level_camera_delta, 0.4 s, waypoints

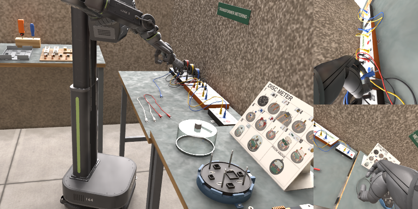R 64 379 1296, 0 100 0, 100 0 1, 12, tips 14 22 91, 14 57 92, 5 37 62, -8 34 55, -18 33 50. L 209 632 1968, 28 91 31, -78 2 63, 1, tips 15 -29 90, 15 -48 92, 5 -37 53, -8 -36 47, -18 -35 43. Base. Camera 731, 3 40 91, 100 -8 0

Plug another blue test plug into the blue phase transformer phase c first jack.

R500500500500500500499t500499500i501500500m500500500r500500500l500500500 L524486556526538469499t501492496i502507496m500500500r500501501l500500500 B500500500
